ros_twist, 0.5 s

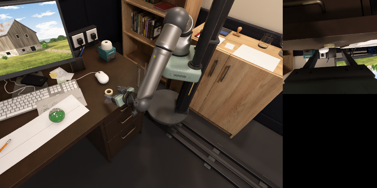R 371 440 790, 76 -50 -41, 55 83 0, 80. Base. Camera 165 989 1418, 7 -67 -74, -98 -17 6

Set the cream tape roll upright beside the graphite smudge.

twist: {linear: {x: 0.039, y: -0.027, z: -0.024}, angular: {x: 0.00, y: 0.00, z: 0.00}}
gripper: {position: 0.066}
cmd_vel: {linear: {x: 0.000, y: 0.000}, angular: {z: 0.000}}
